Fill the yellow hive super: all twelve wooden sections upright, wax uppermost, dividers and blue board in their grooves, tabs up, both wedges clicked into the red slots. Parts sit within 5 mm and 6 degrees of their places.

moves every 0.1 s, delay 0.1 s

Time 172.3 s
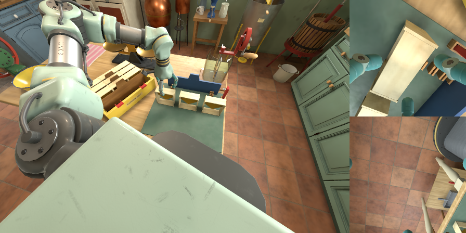C560 R633566228500600500416500554142t500418647i571541647m429541647e629542166 L487620367500600500429500570074t500545646i538478647m460477647e422539350 E532559

hold
hold
hold
Lt500496500i496502500m504502500
Lt500488500i490506500m510506500
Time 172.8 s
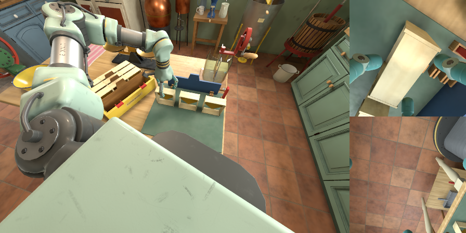C560 R633566228500600500416500554142t500418647i571541647m429541647e629542166 L487621367500600500429500570074t500545646i538478647m461477647e422540350 E532559

Lm510506500
Lt500497500i496503499m504503499
Lt500500499i497502499m502501499
Li496502499
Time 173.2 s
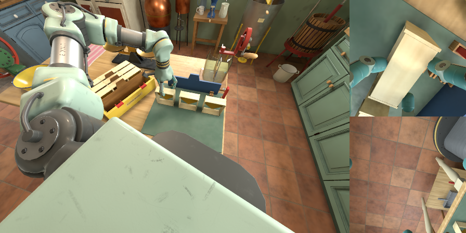C560 R633566228500600500416500554142t500418647i571541647m429541647e629542166 L487621367500600500429500570058t500537646i532481647m468482646e422540350 E532559

L499497499t500496500i494503499m504500500
L498487498
L496474496500499500500i495503499
L489458493500496500500
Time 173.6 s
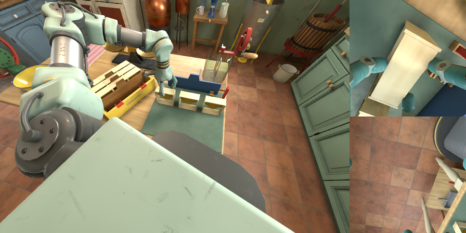C560 R633566227500600500416500554142t500418647i571541647m429541647e629542166 L486620367500600500429500570056t500535647i532481647m469483646e421539350 E532559

L480446491500492500500i495504499
L467443489500487500500e466479479
L457447487500483500500e458484474
L448457487500479500500
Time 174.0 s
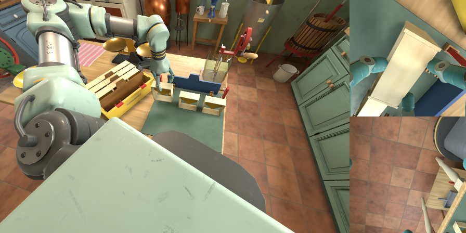C560 R632566227500600500416500554142t500418647i571541647m429541647e629542166 L481605365500600500423500564056t500535647i532482647m469483647e412533344 E532559

L444467488500477500500
L442477489499475500500
L442484490499475500500
L442488491499475501500
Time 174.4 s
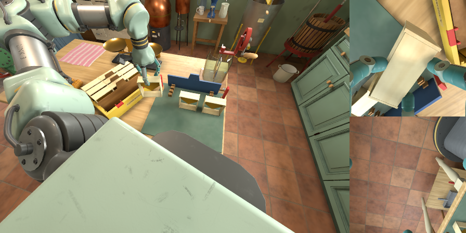C560 R633566228500600500416500554142t500418647i571541647m429541647e629542166 L464595361500600500410500544056t500535647i532482647m469483647e397535334 E532559

L442491491500475501500
L442492491500475501500
L442493491500475501500
L442493490500475500500
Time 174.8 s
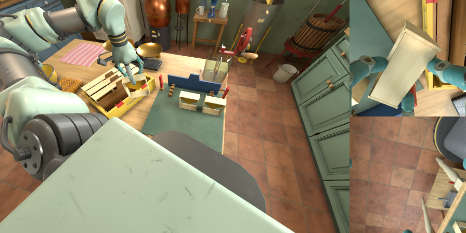C560 R633566228500600500416500554142t500418647i571541647m429541647e629542167 L445592359500600500401500516056t500535647i532482647m469483647e385545323 E532559

L442494490500475500500
L442494490499475500500
L442494491499475501500
L443494491499475501500e483515468
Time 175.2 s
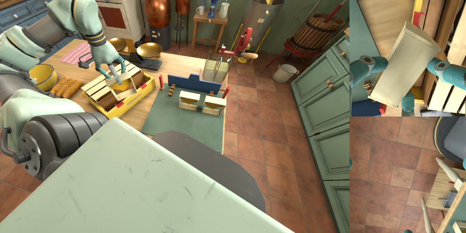C560 R633566228500600500416500554142t500418647i571541647m429541647e630542167 L430591356501600500400501493056t500535647i532482647m469483647e378555312 E532559

L445494491500476501500e484506468
L452494492500479501500e486500471
L463494494500484501500e488495476
L476497496500490501500e493494485
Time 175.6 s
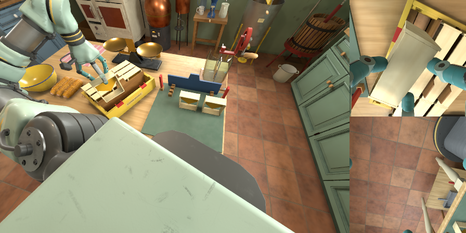C560 R633566228500600500416500554142t500418647i571541647m429541647e630542167 L414589354501600500405501470056t500535647i532482647m469483647e373556303 E532559

L488500498e496495492
hold
hold
hold
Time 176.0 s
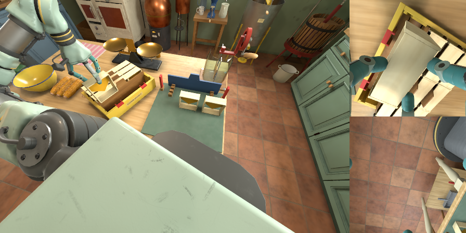C560 R633566228500600500416500554142t500418647i571541647m429541647e630542167 L410589354500600499407500464056t500535647i532482647m469483647e372555301 E532559

hold
L499505499
L498514499500501501500e497499494
L498528499e497501492
L499540498501501501500e496502489
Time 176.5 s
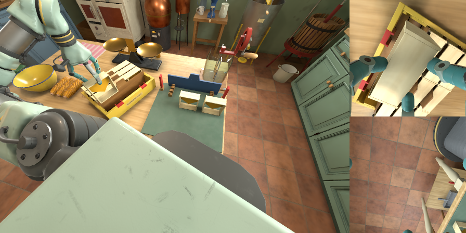C560 R633566228500600500416500554142t500418647i571541647m429541647e630542167 L410591354500600499407499464056t500535647i532482647m469483647e372555299 E532559

L501549497502500502500e497510489
L503553496503500503500
L504550494504500504500
L504544494504500504500
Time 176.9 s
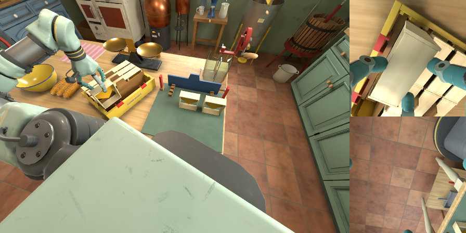C560 R633566228500600500416500554142t500418647i571541647m429541647e630542167 L410606353497600501407497464056t500535647i532482647m469483647e371558296 E532559

L501534495504500504500
L497525497503500503500
L496516499
L497510499
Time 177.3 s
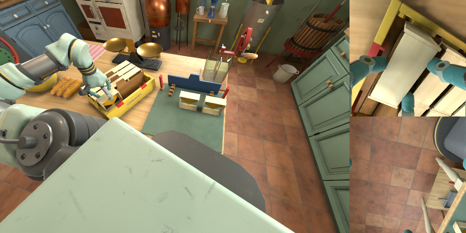C560 R633566228500600500416500554142t500418647i571541647m429541647e630542167 L410617353493600505407495464056t500535647i532482647m469483647e370560295 E532559

L498506499
L499504499
hold
hold
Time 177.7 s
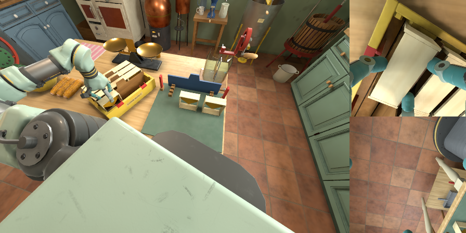C560 R633566228500600500416500554142t500418647i571541647m429541647e630542167 L409620353492600505407495464056t500535647i532482647m469483647e370561294 E532559

hold
Lt500499499i496503499m502499499
Lt500499500i499501500m501500500
Lt500501500i501500500m499500500
Lt500502500i502499500m498499500
Lt500504500i503498500m497498500
Lt500505500i504498500m496497500
Lt500508500i505497500m494496500
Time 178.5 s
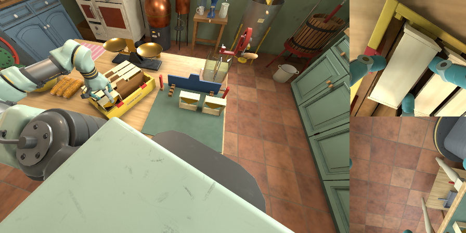C560 R633566228500600500416500554142t500418647i571541647m429541647e630542167 L409620353492600505407495464065t500540647i536480647m466481646e370561294 E532559

Lt500506500
hold
hold
hold
hold
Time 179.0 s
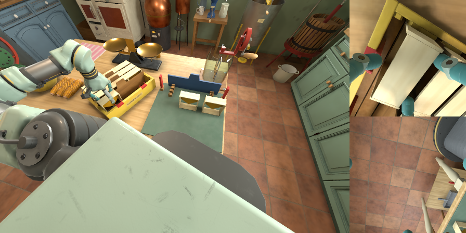C560 R633566228500600500416500554142t500418647i571541647m429541647e630542167 L409620353492600505407495464073t500545646i539478647m462478646e370561294 E532559

L499498500
L499496500
L498494500
L498493500
L498492500
L499488500
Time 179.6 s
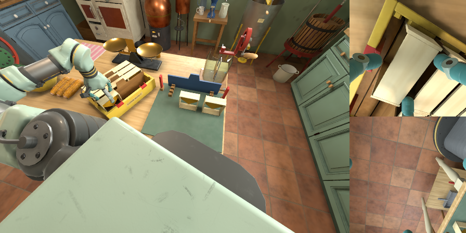C560 R633566228500600500416500554142t500418647i571541647m429541647e630542167 L409619353492600505407495464073t500545646i539478647m462478646e370560294 E532559

L502484500500501500500
L518486501500506500500
L538490501499511500500e509494527
L558494502499517500500
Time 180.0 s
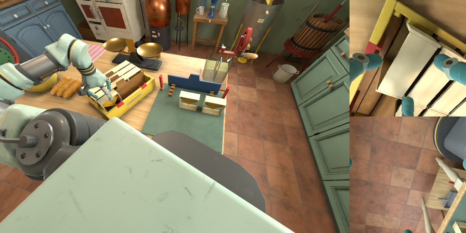C560 R633566228500600500416500554142t500418647i571541647m429541647e630542167 L411615353493600505406495466073t500545646i539478647m462478646e371559297 E532559

L570496503498520499500
L577496503498523499500
L579497502498523499500
L580497502498524499500
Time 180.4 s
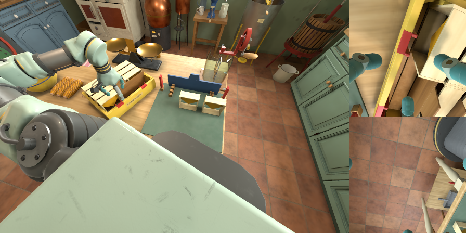C560 R633566228500600500416500554142t500418647i571541647m429541647e630542167 L431614354494600505401494486073t500545646i539478647m462478646e379553314 E532559

L580497501498524498500
L580497502498524498500
L580497502498523498500
L580497502498523498500
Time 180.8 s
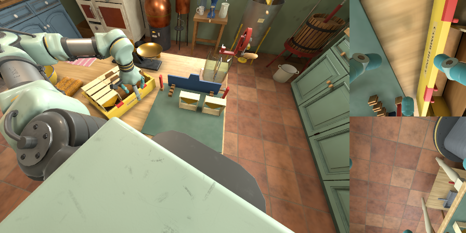C560 R633566228500600500416500554142t500418647i571541647m429541647e629542167 L459613355496600504401495514073t500545646i539478647m462478646e394544333 E532559

L580497502498523498500e571479549
L580497502498524498500
L580497503498524498500
L580497503498524498500
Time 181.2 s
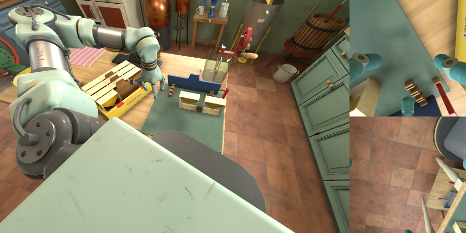C560 R633566228500600500416500554142t500418647i571541647m429541647e629542166 L480613356497600503406496535073t500545646i539478647m462478646e416537347 E532559

L580497503498524499500
L580498502498523499500
L577497502499523499500
L566498501499519498500
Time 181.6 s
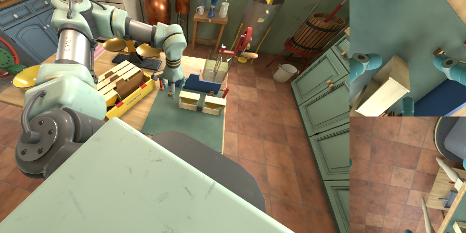C560 R633566228500600500416500554142t500418647i571541647m429541647e629542166 L507612357498600501420498559073t500545646i539478647m462478646e439535355 E532559

L552497501499515498500
L532498501499510498500
hold
hold
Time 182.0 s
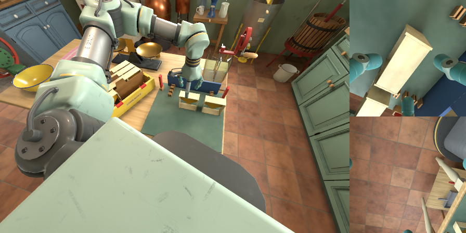C560 R632566227500600500416500554142t500418647i571541647m429541647e629542166 L519612358499600500428500569073t500545646i539478647m462478646e451535356 E532559

hold
hold
hold
L499505500e504499500
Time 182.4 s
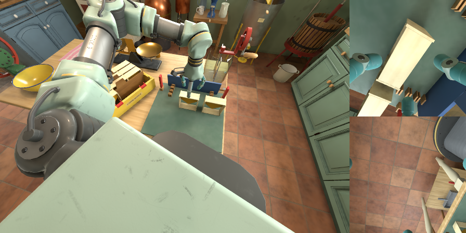C560 R632566227500600500416500554142t500418647i571541647m429541647e629542166 L521611358500600500429500570073t500545646i539478647m462478646e452535356 E532559

L498511500e505505501
L498517500
L498519500
L498520500
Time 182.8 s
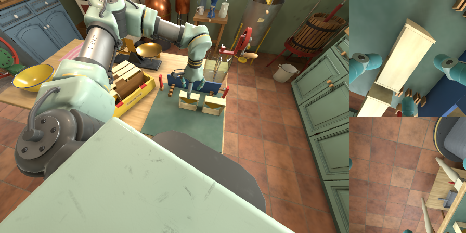C560 R632566227500600500416500554142t500418647i571541647m429541647e629542166 L521615358500600500429500570073t500545646i539478647m462478646e452537356 E532559

L498518499
L498512499
hold
L499501500501500500500
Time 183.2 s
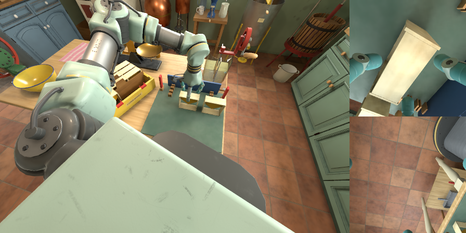C560 R632566227500600500416500554142t500418647i571541647m429541647e629542166 L520621358500600500429500570073t500545646i539478647m462478646e453540357 E532559

hold
hold
L499499499
hold
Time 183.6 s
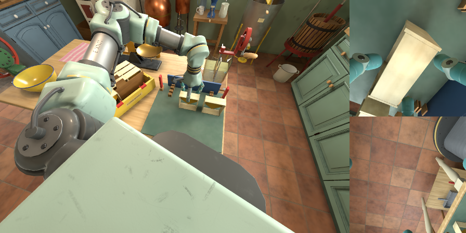C560 R632566227500600500416500554142t500418647i571541647m429541647e629542166 L520621358500600500429500570073t500545646i539478647m462478646e453540357 E532559

Lt500496500i496502499m504502500
Lt500488500i490506499m510505500
Lt500497500i496502500m504502500
Lt500498500i498501500
Lt500499500i499500500m501501500
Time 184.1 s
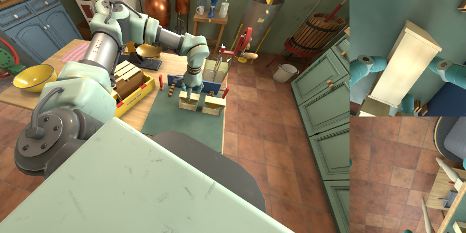C560 R632566227500600500416500554142t500418647i571541647m429541647e629542166 L520621358500600501429500570060t500538647i533481647m467481647e453540357 E532559

Lt500495499i496502499m504503499
hold
hold
L498497500i496502500m503500500
L497487499i496502499
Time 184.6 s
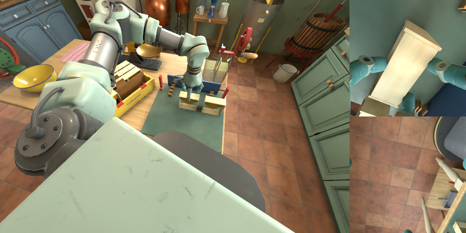C560 R632566227500600500416500554142t500418647i571541647m429541647e629542166 L520621358500600500429500570056t500535646i533481646m469483646e453540357 E532559

L495474498500499500500
L488457497500496500500
L478445497500493500500
L465442499500488500500
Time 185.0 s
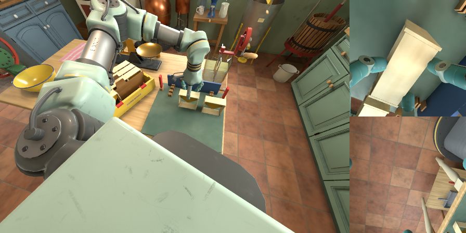C560 R632566227500600500416500554142t500418647i571541647m429541647e629542166 L519613357500600501428500569056t500535646i532481646m469483646e449535356 E532559

L453446502500484500500
L442457506499480500500
L434467509499478500500e439488482
L430477511499476500500i497503499m503499499e437495479
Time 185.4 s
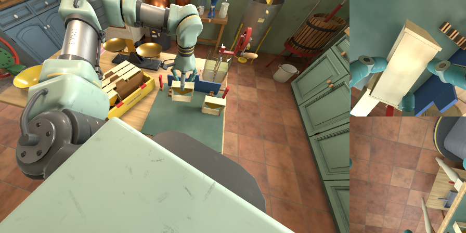C560 R632566227500600500416500554142t500418647i571541647m429541647e629542166 L506598358500600501417500556056t500535646i532481646m470483646e433528352 E532559

L428484513500475501500e438500477
L428489513500475501500e440506475
L428492513500475501500t500498500i496501500m502501500e442509473
L428493513500475501500
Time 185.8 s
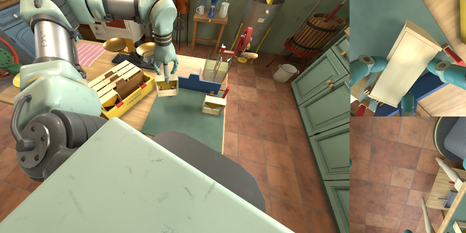C560 R633566228500600500416500554142t500418647i571541647m429541647e629542166 L485593363500600500406500533056t500535646i533482646m470483646e414529344 E532559

L428493514500474500500
L428493514500474500500i496502499
L428494514500474500500
L428494513500475501500
